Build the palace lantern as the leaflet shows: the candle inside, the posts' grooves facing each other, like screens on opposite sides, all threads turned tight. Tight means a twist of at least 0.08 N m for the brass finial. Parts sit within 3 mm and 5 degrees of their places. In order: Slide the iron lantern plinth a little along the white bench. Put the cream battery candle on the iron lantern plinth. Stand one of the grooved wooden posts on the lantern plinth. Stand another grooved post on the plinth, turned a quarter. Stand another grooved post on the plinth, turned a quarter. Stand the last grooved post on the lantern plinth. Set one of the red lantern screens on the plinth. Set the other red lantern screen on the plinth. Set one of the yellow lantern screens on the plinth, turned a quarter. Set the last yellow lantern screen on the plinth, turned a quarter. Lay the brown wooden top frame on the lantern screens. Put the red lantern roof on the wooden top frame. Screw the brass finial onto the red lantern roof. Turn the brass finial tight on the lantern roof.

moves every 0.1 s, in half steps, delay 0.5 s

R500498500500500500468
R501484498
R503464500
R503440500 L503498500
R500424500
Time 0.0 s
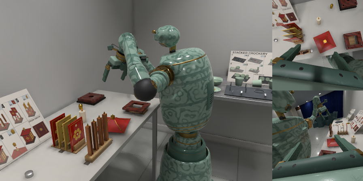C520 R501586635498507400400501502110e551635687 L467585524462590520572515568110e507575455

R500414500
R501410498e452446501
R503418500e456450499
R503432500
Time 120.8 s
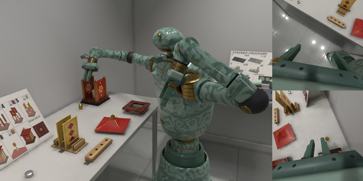C520 R409613609472580447413503550022e486585673 L522585447459591489507515599110e598575423

R498500390493496502500
R497504389492496504500e456502439
R497506389492496504500
R496508391494496505500
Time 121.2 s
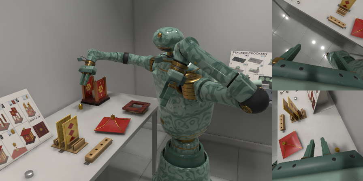C520 R409613586473578444412504548022e476584665 L522585447459591489507515599110e598575423

R497512392496496505500
R497516392496498505500
R497518392498498506500
R499520393498498506500
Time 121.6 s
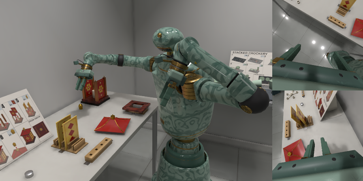C520 R408613563474575440411505545022e466585652 L522585447459590489507515599110e598575423

R499518393498500506500
R499516399498500506500
R500512404
R501508420498500503500
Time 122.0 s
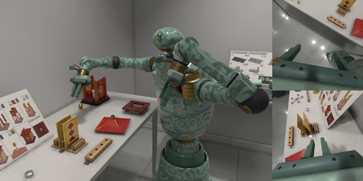C520 R408615543474573437410504543022e458587636 L522585447459591489507515599110e598575423

R501504440
R499502462
R497500480
R500498493499500502500
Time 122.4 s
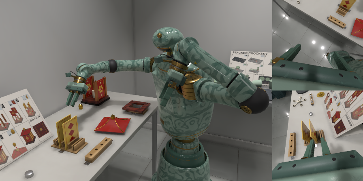C520 R407620518472571436409501542022e454588618 L522585447459591489507515599110e598575423

R500498500
hold
hold
hold
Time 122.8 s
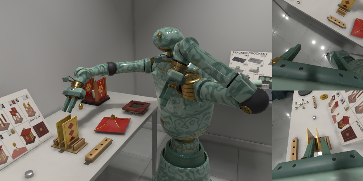C520 R407621504471570435409501541022e454589605 L522585447459591489507515599110e598575423

R498516493
R493534482
R489546474500502500500
R488544473
R491536476
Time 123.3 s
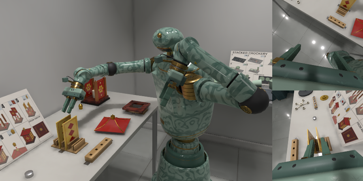C520 R407621503471570435409500541022e454589604 L522585447459591489507515599110e598575423

R493524480
R496512489
hold
hold
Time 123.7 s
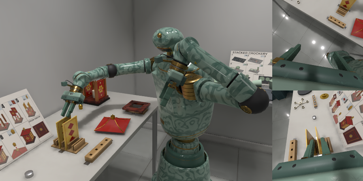C520 R405627500470570435409501542022e454592600 L522585447459591489507515599110e598575423

hold
R500498500499500502478
hold
hold
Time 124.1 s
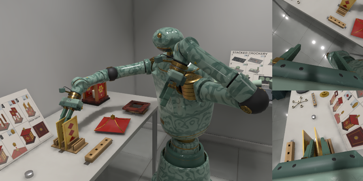C520 R404633496470570435409501542022e456595595 L522585447459591489507515599110e598575423

R502500501
hold
R502500501501500498500
hold
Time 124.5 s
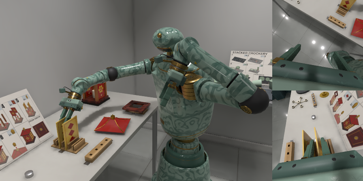C520 R404633495470569434409500542007e456595595 L522585447459591489507515599110e598575423

hold
R503480500
R503460500
R503434500
R502424507
R497418530500504500500
R491424558500510500500
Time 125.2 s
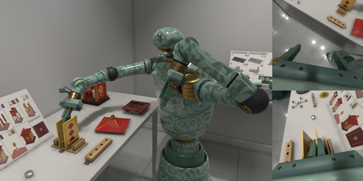C520 R403633496469569435409500542003e456595595 L522585447459591489507515599110e598575423

R487436583500514500500
R485450599500518500500
R483462605500520500500
R483468608500520500500
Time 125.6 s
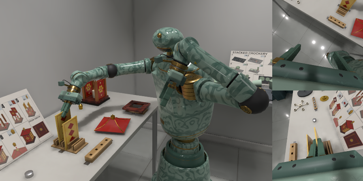C520 R404621496470570435409500542003e455589595 L522585447459591489507515599110e598575423

R482470609500520500500
R482468609500520500500
R483466608500522500500
R483466608500522500500
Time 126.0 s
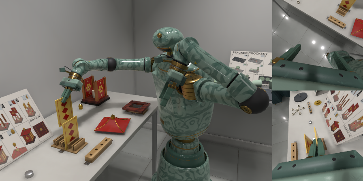C520 R401608511463570438414500551003e454582609 L522585447459591489507515599110e598575423

R483462608500522500500
R483462608501524498500
R483460608501524498500
R483460608500524500500
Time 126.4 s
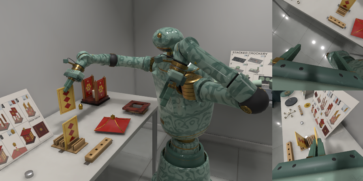C520 R398602533455569444422500563003e456578627 L522585447459590489507515599110e598575423

R483462608500524500500
R483464608500526500500
R484466606500526500500
R484464606500524500500
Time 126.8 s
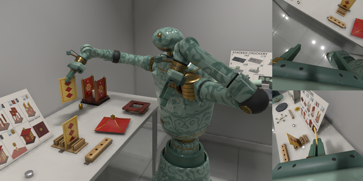C520 R394594556446569452433500574003e461575641 L522585447459591489507515599110e598575423

R484466609500524500500e529482535
R484466609500524500500
R485468602500522500500
R487470593500520500500
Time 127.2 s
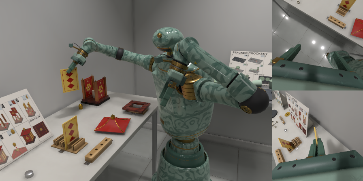C520 R391587578439569462447500585003e467573652 L522585447459591489507515599110e598575423

R489474577500518500500
R494478561500514500500
R496486535
hold
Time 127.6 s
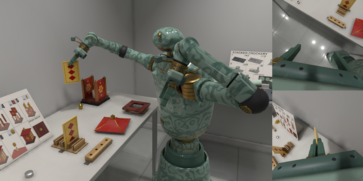C520 R388580600433569473462501593003e474570660 L522585447459591489507515599110e598575423

hold
hold
hold
hold
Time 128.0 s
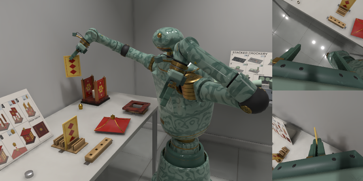C520 R385574617431569481474501597003e477569663 L522585447459590489507515599110e598575423

B501502498
B503508492
B506517484
B509526475
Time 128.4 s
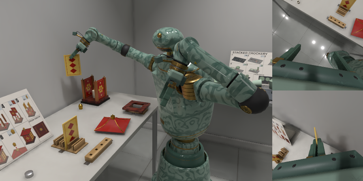C520 R385574618430569482475501597003e478569663 L522585447459591489507515599110e598575423

B513534467
B516542459
R500500500 B519549452
B522555445
B525559441
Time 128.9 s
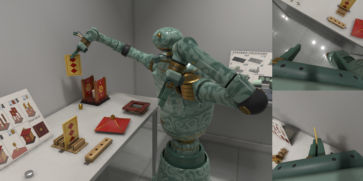C520 R386574620430569483477501597003e480569662 L519585445459590490509515598110e594575419

B526563437
B527566435
B528568433
B528567433
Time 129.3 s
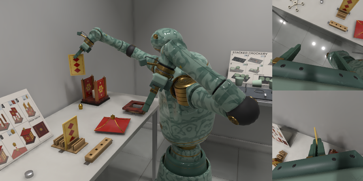C520 R392574622429569491488501599003e490569654 L504585434458590495520515597110e576575400

B527566435
B526563438
B524560441
B522555446
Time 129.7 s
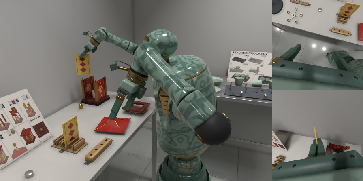C520 R402574626428569504506501600003e504569640 L479585421458591502537515592110e544575374

B519549452
B517542459
B513534466
B510525475
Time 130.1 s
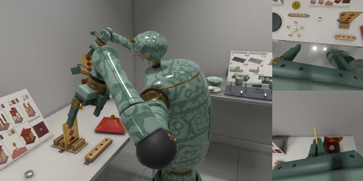C520 R413574627430569517525501597003e516569622 L450586411459591510554515583110e505575354

B506517484
B503508493
hold
hold
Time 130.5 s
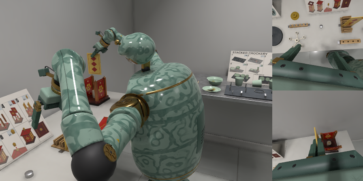C520 R421574627433569527538501592003e522569607 L427586408461591516565515575110e473575343

hold
hold
R502512504
R504528511500502500500
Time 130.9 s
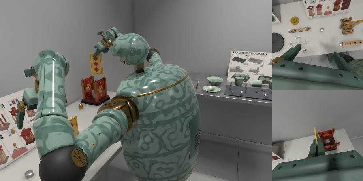C520 R424574627435569531543501590003e524569602 L419586408462591518569515571110e461575341

R506534515
R505528514
R502516507
R502508501
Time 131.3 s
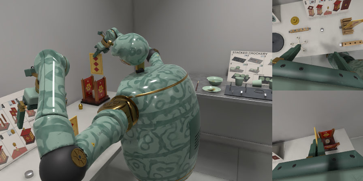C520 R424574627435569531543501590003e524569602 L419585408462591518569515571110e461575341

R502502501
R502500501501500498500
hold
hold
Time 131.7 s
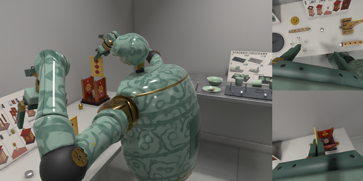C520 R425580630435569531544501590003e526572603 L419585408462591518569515571110e462575341

hold
hold
hold
R481498505
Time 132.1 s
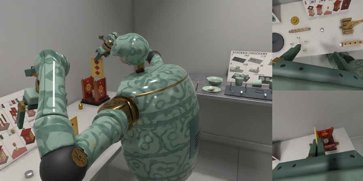C520 R425581630435570531544500590003e526572603 L419585408462590518569515571110e462575341

R459500511
R439502517
R433502519
R437506520
R448510515
R467516510
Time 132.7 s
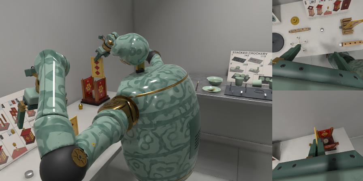C520 R424581631436570531544500590003e525572603 L419585408462590518569515571110e462575341

R486522505
R499522502
R502516501
R501514498
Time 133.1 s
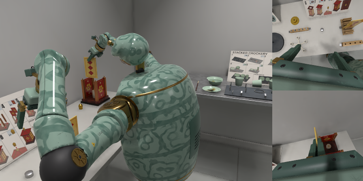C520 R411582635436570531544500590003e511570600 L419585408462590518569515571110e462575341

R501512498
R501512498
R500512500
R500508500
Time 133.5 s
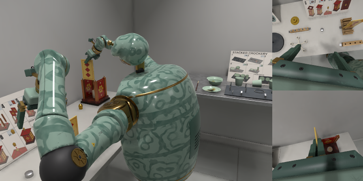C520 R407586636436570532544500590003e508572599 L419585408462591518569515571110e462575341

hold
hold
R501518498
R501540498
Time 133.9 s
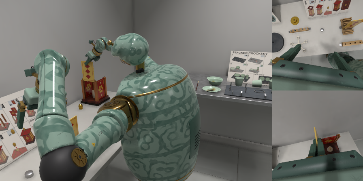C520 R407589636436570532544500590003e508574600 L419585408462591518569515571110e462575341

R502562501
R502572501
R500580500
R501582498
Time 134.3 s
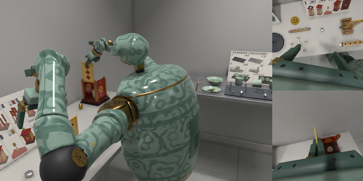C520 R406591636436570532544500590003e508574600 L419585408462591518569515571110e462575341

R501578498
R501568498
R500554500
R500540500
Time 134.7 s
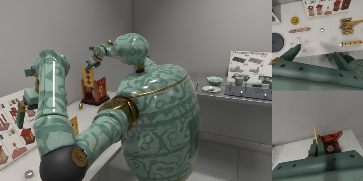C520 R407602636436570532544500590003e510580601 L419585408462591518569515571110e462575341

R503526500
R503516500
R501510498
R500510500
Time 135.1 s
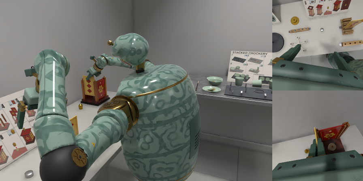C520 R407618636436570531544500590003e512587602 L419585408462591518569515571110e462575341

hold
hold
R500506500
hold
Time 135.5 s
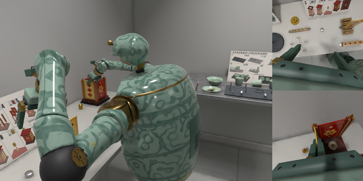C520 R407625636436570531544500590003e513589602 L419585408462591518569515571110e462575341

R500500500500500500500
hold
hold
hold
R500500500500500500519
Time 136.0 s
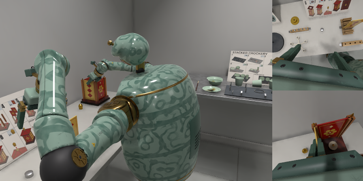C520 R407626636435569532544500590003e513590602 L419585408462590518569515571110e462575341

hold
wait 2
R503498500
R511488496
R520474490
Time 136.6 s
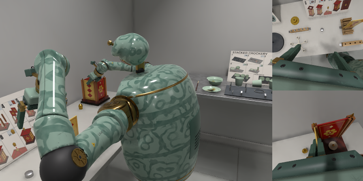C520 R407626636435569532544500590009e513590602 L419585408462590518569515571110e462575341

R529456479
R534444466500496500500
R523450437498482499500
R508466408498470499500
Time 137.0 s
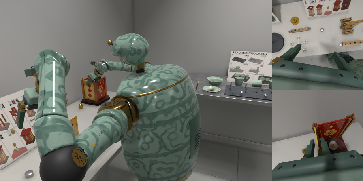C520 R407626636435569532544500590022e513590602 L419585408462591518569515571110e462575341

R495484388498462499500
R488494380500460500500
R487498379500458500500
R488498377498458499500
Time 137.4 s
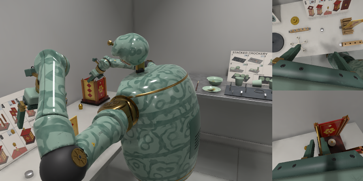C520 R412618632435569531543500590022e519587603 L419585408462591518569515571110e462575341

R491496377498460499500e484496498
R496492376500462500500e484494498
R501490377500462500500e478494496
R506486376498462499500
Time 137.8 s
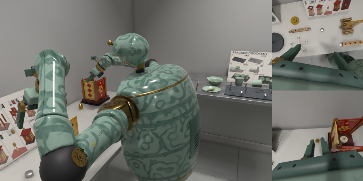C520 R412613611430569515520500598022e522586604 L419585408462591518569515571110e462575341

R509486376497464500500
R511488377499464502500
R512494379500462500500
R514498380500462500500
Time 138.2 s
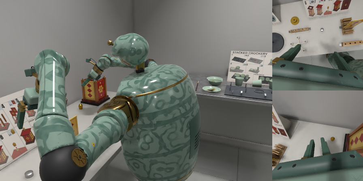C520 R410613586428570495493500600022e519586603 L419585408462591518569515571110e462575341

R514506383498462499500
R514512387498460499500
R510520394500458500500
R508526400500460500500e449510478
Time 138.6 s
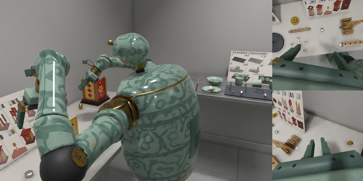C520 R411610561432569477468500595022e514585602 L419585408462591518569515571110e462575341

R509530403500460500500
R507528405500460500500
R507524409500462500500
R507518415500466500500
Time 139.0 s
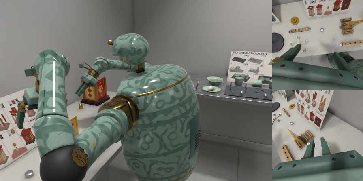C520 R413611536441570459443500582022e504586599 L419585408462591518569515571110e462575341

R506512429500472500500
R506506446500480500500
R503502467499488502500
R503500482497494500500
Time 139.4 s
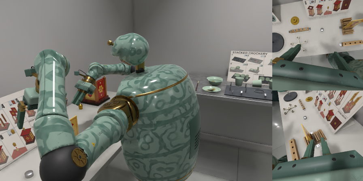C520 R415617516455570444422500562022e493589594 L419585408462591518569515571110e462575341

hold
R501500498500500500500
hold
hold
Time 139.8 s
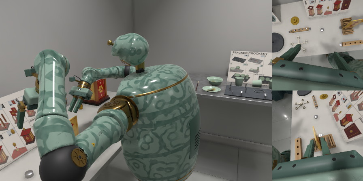C520 R416620501468570436411500545022e483591588 L419585408462591518569515571110e462575341

hold
R499518492500498500500
R495538481
R491550473
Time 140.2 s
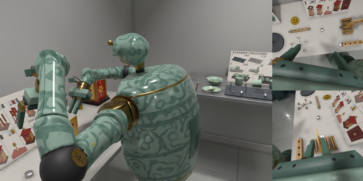C520 R416620499470569435410500543022e482592587 L419585408462591518569515571110e462575341

R488546470
R491538473
R491526478
R497514488
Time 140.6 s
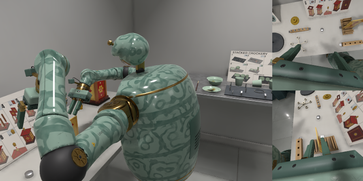C520 R416623497470570435409500542022e482592586 L419585408462590518569515571110e462575341

hold
hold
hold
R500498500500500500478
